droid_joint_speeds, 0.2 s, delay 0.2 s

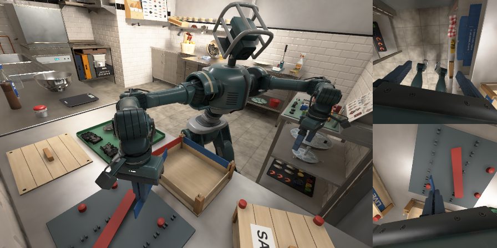R joints 70 90 -53 76 -93 102 31, 359 -630 155, 8 1 -100, -71 -70 -6, 3. L joints 99 19 -86 89 -82 97 -109, 463 36 153, 0 0 -100, 0 -100 0, 110. Torso joints 381. Base. Camera 636 -716 543, -69 52 -51, 56 82 8

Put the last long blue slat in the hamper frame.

[-0.05, -0.02, 0.03, 0.64, 0.13, 0.05, -0.63, 1.00, 0.00, 0.00, 0.00, 0.00, 0.00, 0.00, 0.00, 0.00, 0.000, 0.000, 0.000, 0.00]
